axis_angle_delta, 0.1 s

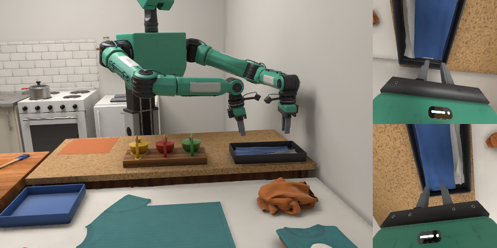R 637 92 109, 7 19 -98, 82 -58 -6, 30. L 746 255 111, -4 5 -100, -82 57 6, 30. Base. Camera 1605 -915 503, -78 57 -25, 59 80 -3

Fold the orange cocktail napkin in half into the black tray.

right position: 0.1 -0.1 0.7; rotation: -0.43 -0.90 0.10 0.9
left position: 0.1 -0.1 0.6; rotation: -0.35 -0.94 0.00 0.7
base: 0.0 0.0 0.0
